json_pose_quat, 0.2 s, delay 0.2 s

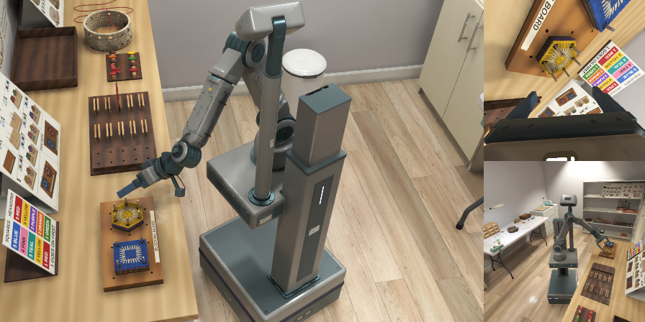R 59 548 133, 41 63 -66, -43 77 46, 110. Base. Camera -1066 977 1458, 56 -42 -71, -56 -82 4
{"arm": {"position": [0.059, 0.548, 0.133], "rotation": [0.278, -0.147, 0.900, 0.303], "gripper": 0.110}, "base": [0.000, 0.000, 0.000]}

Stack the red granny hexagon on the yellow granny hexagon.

{"arm": {"position": [0.173, 0.504, 0.139], "rotation": [0.147, 0.108, 0.940, 0.289]}}
